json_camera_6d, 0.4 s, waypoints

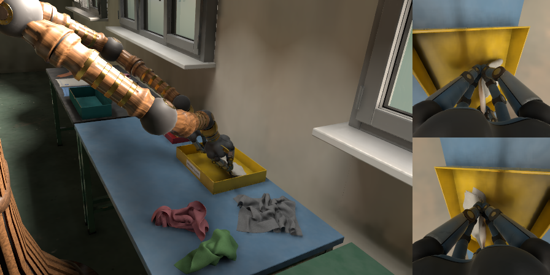R 101 131 1562, 39 72 58, -90 15 42, 2, tips 0 -7 183, 8 4 183, 0 15 181, -13 -2 181. L -5 53 1715, 38 72 58, 23 -68 70, 2, tips 0 8 181, 9 -3 183, -1 -13 180, -13 1 179. Base. Camera 808, 6 -91 -40
{"right": {"position": [0.101, 0.131, 1.562], "rotation": [-0.219, 0.678, -0.702, -0.896, 0.146, 0.420], "gripper": 0.002, "thumb": [0.000, -0.007, 0.183], "index": [0.008, 0.004, 0.183], "middle": [0.000, 0.015, 0.181], "ring": [-0.013, -0.002, 0.181]}, "left": {"position": [-0.005, 0.053, 1.715], "rotation": [-0.898, 0.132, 0.419, 0.226, -0.679, 0.698], "gripper": 0.002, "thumb": [0.000, 0.008, 0.181], "index": [0.009, -0.003, 0.183], "middle": [-0.001, -0.013, 0.180], "ring": [-0.013, 0.001, 0.179]}, "base": [0.000, 0.000, 0.000]}

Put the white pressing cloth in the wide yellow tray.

{"right": {"position": [0.086, 0.153, 1.565], "rotation": [-0.236, 0.639, -0.733, -0.913, 0.112, 0.392], "gripper": 0.000, "thumb": [0.000, 0.007, 0.176], "index": [-0.010, 0.000, 0.173], "middle": [0.000, -0.002, 0.172], "ring": [0.002, 0.000, 0.172]}, "left": {"position": [-0.023, 0.079, 1.718], "rotation": [-0.916, 0.094, 0.391, 0.243, -0.643, 0.726], "gripper": 0.000, "thumb": [0.000, -0.004, 0.174], "index": [-0.011, 0.000, 0.173], "middle": [0.000, 0.002, 0.171], "ring": [0.000, 0.000, 0.172]}, "base": [0.000, -0.001, 0.000]}
